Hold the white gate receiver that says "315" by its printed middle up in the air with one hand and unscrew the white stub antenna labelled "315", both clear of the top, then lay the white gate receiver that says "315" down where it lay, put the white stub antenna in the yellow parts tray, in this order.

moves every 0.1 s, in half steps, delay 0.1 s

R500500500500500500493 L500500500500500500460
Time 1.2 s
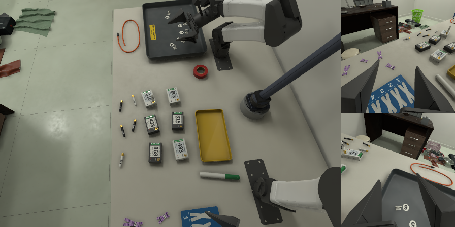C565 R498639403412536469455458579075 L513639233417532546553520582075

R496498490500492494500 L501492507493506501460
R489496474503482482500 L503480519481518503463
R476496447505472476500 L502472531471528508500
R463500420506466474500 L505472545464536509500
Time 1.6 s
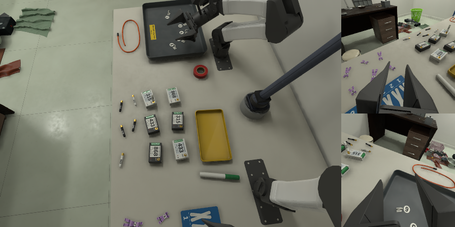C565 R497638401415538463449459576068 L513638233418533547555524580033

R458510407507466473500 L507478552462540508500
R451510413507468473500 L510482556459540509500
R446508426513472473500 L509484553459540511500
R445510434515472474500 L509486551459542511500
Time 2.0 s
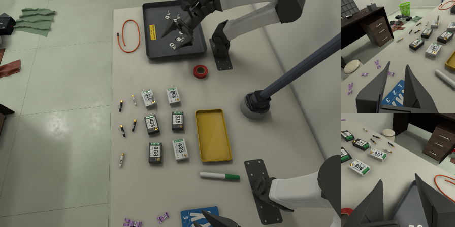C565 R493639385433550445427466559068 L513634240425537554566541563033

R448512436519468475500 L508488549458542513500
R452516437519466475500 L509490547460542514500
R459518436521462476500 L510492545459540516500
R469522438522460477500 L510492545459540516500
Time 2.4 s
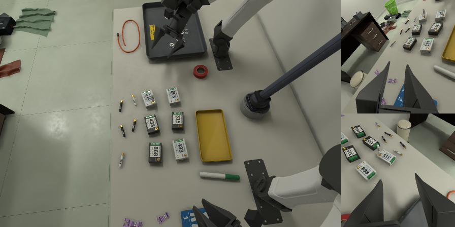C565 R485639374451560437413473542068 L513631247433543561572557540033

R477526439523456475500 L509492542460540518500
R483526441525454476500 L506492543460540518500
R487530443525454476500 L504492543461540521500
R491532442527452476500 L504492543461540521500
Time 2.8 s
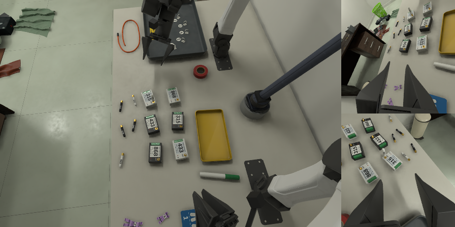C565 R478640364471570435404479520068 L513629253441549564571569514033

R493534443527452476500 L503492540460540523500
R495534444526450478500 L503494540462540523500
R495536444528450479500 L501494539462540525500
R493540443528448479500 L499494540462540525500
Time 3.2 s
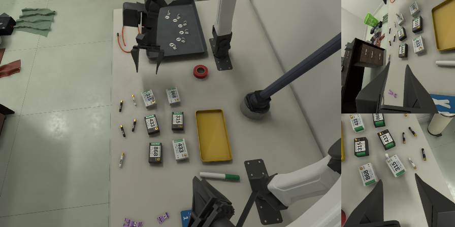C565 R474643354492578438401486496068 L513626260448553567563577488033

R496546451527452481500 L499494540463540528500
R501554461526456483500 L498492542463538528500
R511550479521466485500 L499494534469530524500
R516536493 L499498519477520519500
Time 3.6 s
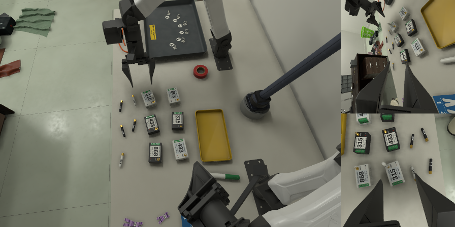C565 R470649344510584447404494473068 L514624268455557568548580464033

R516522504510486491500
R512510507
hold
hold
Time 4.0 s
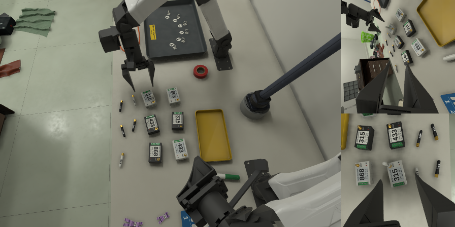C565 R471652344517586452406499466068 L514624270456559568542580457033

R507514499 L496500505491506507500
R510534487502494501500 L497498518486514514500
R513554479502492501500 L498494532481522520500
R511568472501492503500 L496494537478526523500
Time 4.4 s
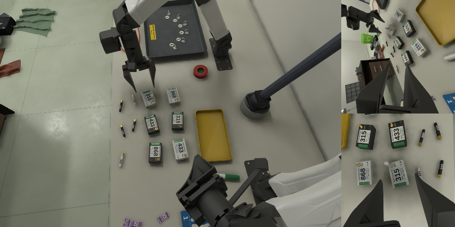C565 R473654343519586452407501464068 L514624272457560568538580453033

R506570474500492504500 L493494538476526527500
R499564480 L491496537473526528500
R495554487 L489496537475526529500
R492544493 L489496537475526529500
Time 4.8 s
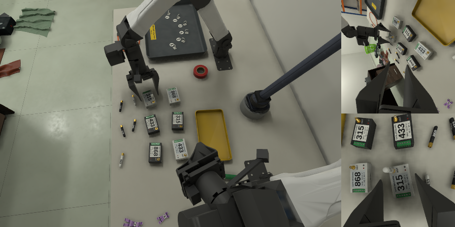C565 R476664340522586453408502461068 L515622279461561569520579442033

R491532496 L489498528479520524500
L489498515484512519500
hold
hold
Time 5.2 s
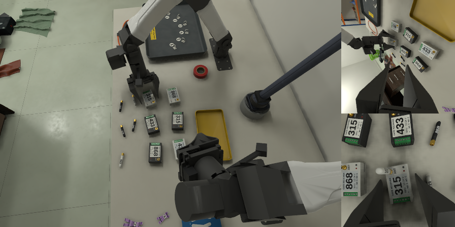C565 R475668339521586453408500460068 L515622284462563568506575434033

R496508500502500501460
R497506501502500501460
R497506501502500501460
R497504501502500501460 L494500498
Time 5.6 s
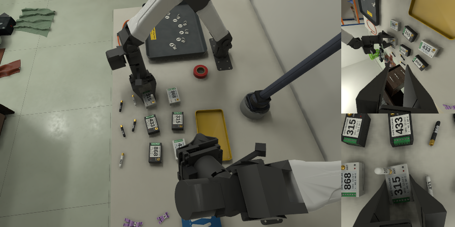C565 R475668339520586453408500460044 L514622284461563567505574433033

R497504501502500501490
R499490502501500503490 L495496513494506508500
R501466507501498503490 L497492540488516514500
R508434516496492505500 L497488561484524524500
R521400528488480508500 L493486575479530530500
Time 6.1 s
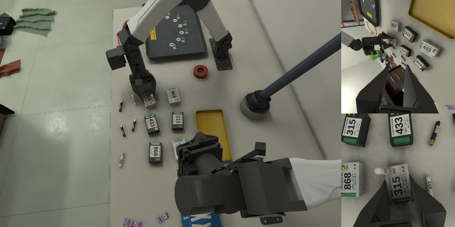C565 R475668339520586453408499460044 L515622286463564568501573432033

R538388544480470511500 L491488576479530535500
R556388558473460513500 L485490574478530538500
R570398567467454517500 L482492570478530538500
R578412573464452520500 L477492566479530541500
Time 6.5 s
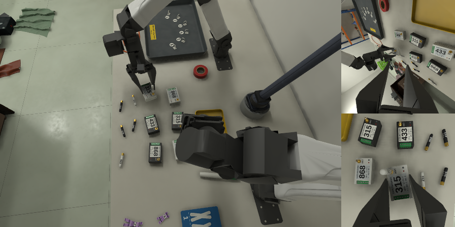C565 R476654344517585450412490454045 L517620299468565569478566428033

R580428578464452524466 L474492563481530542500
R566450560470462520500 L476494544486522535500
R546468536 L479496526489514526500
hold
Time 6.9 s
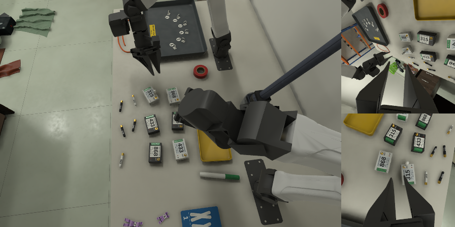C565 R485643356519579442423475441012 L516619309469565569457555429033

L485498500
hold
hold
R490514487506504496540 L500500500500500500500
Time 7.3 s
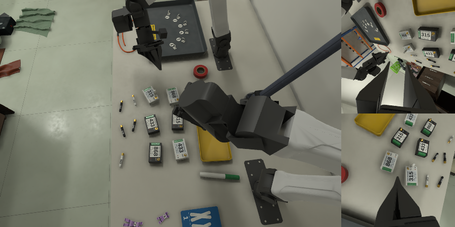C565 R487641358520577439428469437000 L515619310468565569452551429033

R479530472510510491540
R464550457519518484540
R451566450527524481540
R447576450532528479526
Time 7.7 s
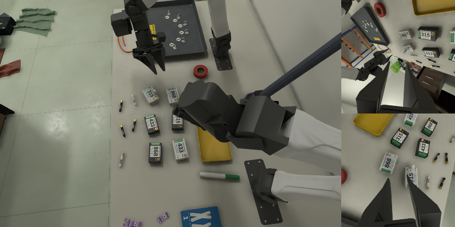C565 R487644355523577441427474437042 L515619310468565569452551429033

R448582453534530479500
R454584460531528482500
R460584466525524486500
R467578476518518492500
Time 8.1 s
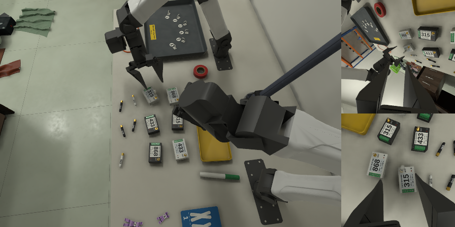C565 R481655347526582449419490442068 L515619310468565569452551429033

R473570480
R479558487
R484548491
R489534495
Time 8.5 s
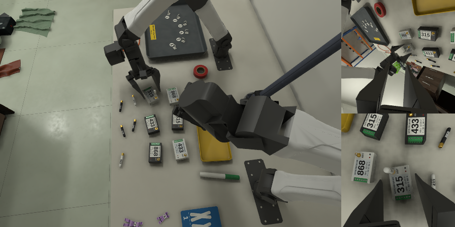C565 R478665343527584453415498447068 L515619310468565569452551429033

hold
hold
hold
R497506501502502501460
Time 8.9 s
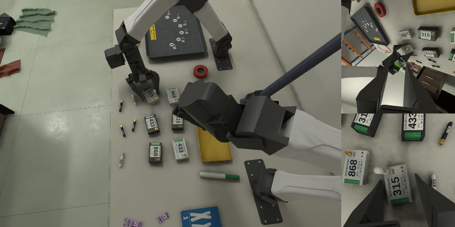C565 R477668343525585453415497448068 L515619310468565569452551429033

R499506502503502499460
R499506502503502499460
R497506501502502501490
R497502501502500501490 L500500504499502502500
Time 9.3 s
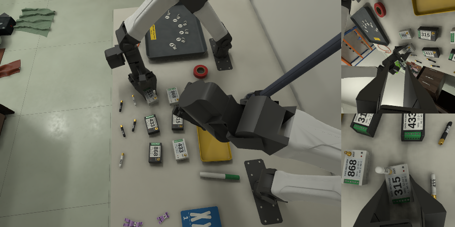C565 R476668343525585453414497448044 L515619310468565569452551429033

R498484504502500501490 L501496524498508510500
R500460506499498502500 L500494548495518517500
R508428516494492504500 L496490568493526527500
R521402528486484507500 L489486580493530538500
R540390544478476511500 L486484581493532545500
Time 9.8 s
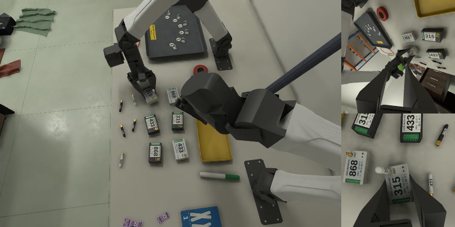C565 R475665343524585453414495448044 L517619316471565570445548432033

R559388557471470514500 L483484579494534547500
R573396564465464518500 L478486575495534550500
R582408570461462521500 L477486573495534550500
R584424573460462525500 L478488571495536550500
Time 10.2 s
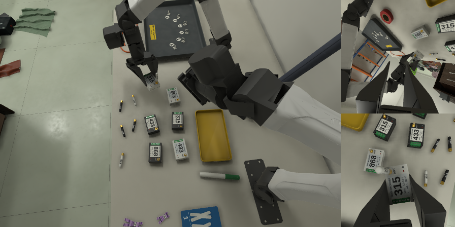C565 R480650351521583448420484442044 L518618327473563573427536442033

R584436575460464529500 L477488573497536550500
R582448575461468532500 L479490573497536550500
R578456573463470532500 L481490574499536551500
R572470568466474529500 L481488579500536552500
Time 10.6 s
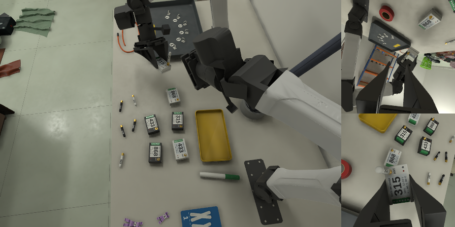C565 R490641363519576438432465436044 L517618338474560576412518456033

R561482557472478525500 L482488581500536552500
R545488538479482520500 L480490585502536553500
L477490588502536553500
L476494592505536552500
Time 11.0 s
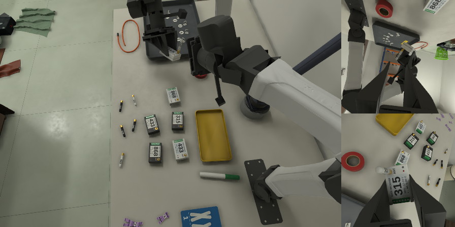C565 R499638373516571431442450435044 L517618349477556580404499473033

L474496595507534552500
R506492496 L474500595507532551500
L473502593507528546500
L474502584507520535500
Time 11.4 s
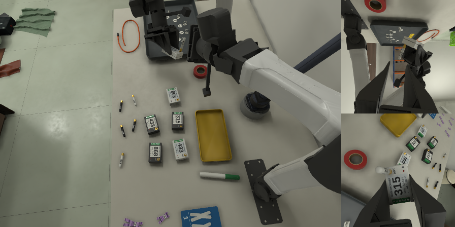C565 R500638374516570430447446434044 L515620361480551584403480489033

L477500573
L481498551
hold
hold
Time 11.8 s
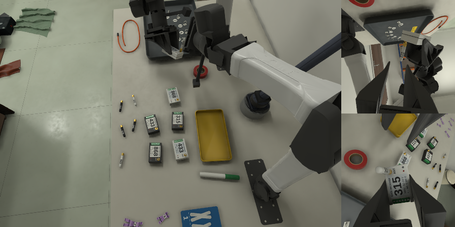C565 R500638374516570430447446434044 L513622372482548586405468498033

L493492508504500506500
hold
hold
R502494494497496501500 L490504513502506501500
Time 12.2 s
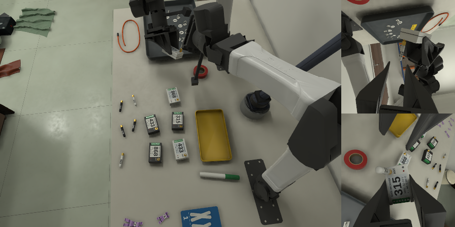C565 R500638374516570430447446434044 L512622373481546587406467498033

R502494494498490504500 L485512522501512498500
R502494494501486507500 L486518529502518494500
R502496496503482510500 L490520530501522492500
R503498497505482509500 L498520532502524490500
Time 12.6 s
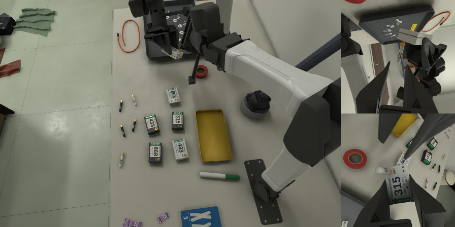C565 R500638374517570430450445433044 L510623375483546587406467499033

R505500498507480509500 L503520534500526489500
R507502499509480510500 L508520533496526490500
R507500499508480507500 L511522532494524489500
R506502502507486505500 L512518522493520491500
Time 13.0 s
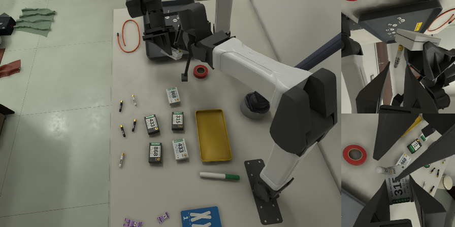C565 R500637373519572433459444428044 L508625381493545589405471507033

hold
hold
R506500502
L506510496496504498486
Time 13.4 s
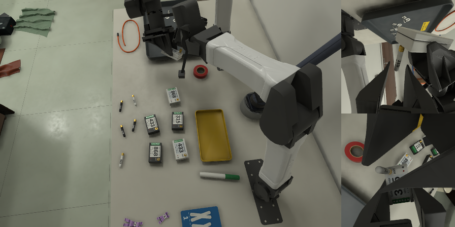C565 R500638373520574436465445425044 L509626384500547588405474514033

L508514497
L510518496496502498500
L510518496496502498480
hold
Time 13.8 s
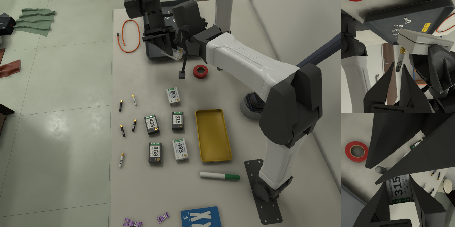C565 R500638373520574436465445424044 L510627383502548588405475516019

hold
hold
R502498501498506495500 L504506495499494502500
R501500503492518488500 L502506494503482508500
R500500504486532481500 L500504494507468514500
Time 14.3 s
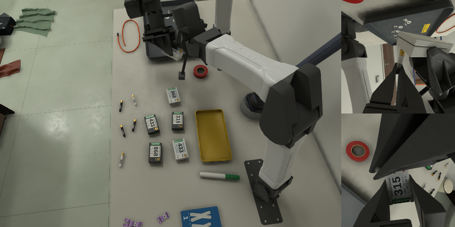C565 R500638373520575437465445424044 L510628384501547588405474515007

R498500506484542476500 L494502493512456518500
R496498505482548475500 L490502492513448521500
R491498505482550475500 L487502490513446521500
R490498504482550475500 L486502488513444521500
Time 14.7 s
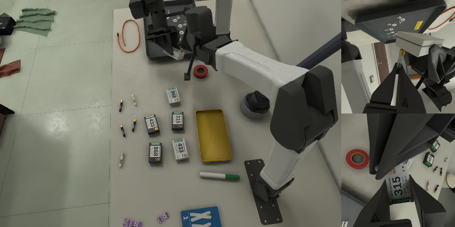C565 R502639374518569430448446434044 L511628384485541590406465500007

R490498503480552475500 L482500486512444522500
R489498500483546478500 L483502484510450519500
L485502483505462513500
hold
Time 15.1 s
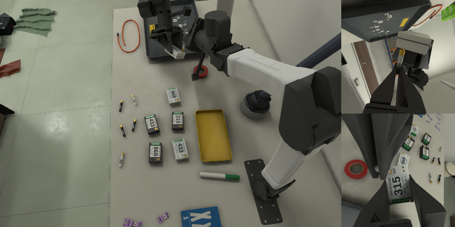C565 R502640376509562422429449451044 L510628384461531587413457476007

L488502487
hold
R492496499495514496500 L494506489498488504500
R495498502492524488500 L495504487503476510500
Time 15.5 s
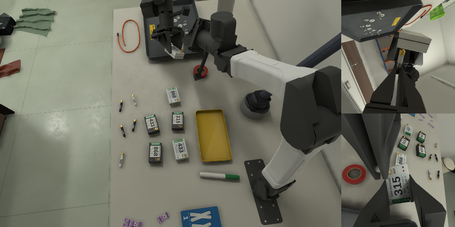C565 R501639375506560420424450458044 L509627383452527583417455467007

R496498505486536481500 L493502484509464515500
R496498505484544476500 L492500484514452519500
R491500505482550475500 L486498481515446521500
R488498504480552475500 L485496479516442524500
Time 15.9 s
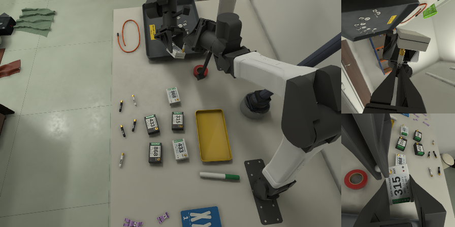C565 R503640376500556417417454469044 L510627383443522579423453457007

R486496503478556474500 L481492477518440525500
R486494503477556471500 L481488477517438526500
R486492503477556471500 L481486477517438526500
R486490503475554472500 L482482475517440528500
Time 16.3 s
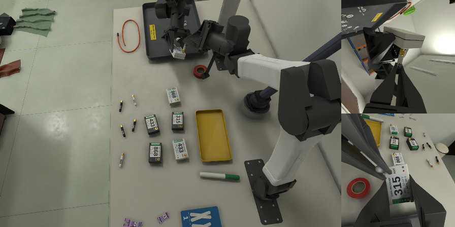C565 R504642377487552416407463491044 L510628383425510565440451437007

R488490504478548476500 L486484477514448525500
L489486478510462519500
R487488501 L491488479506474511500
R487488499490512494500
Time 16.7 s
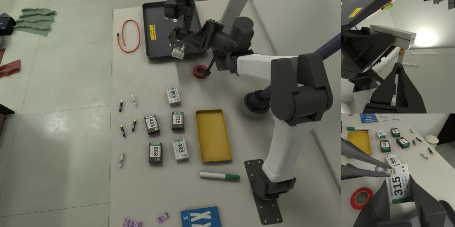C565 R504642377474548416405474515044 L508627382411497546461451422007

R489490500 L493492484
hold
L495494487499490502518
hold
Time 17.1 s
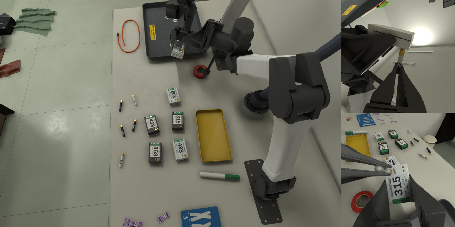C565 R503641377472547416405475518044 L508626381410494543465451420007

L496496488
hold
R494492500498496506500 L499498497498504499500
R494492498502482512500 L500498500495518491500
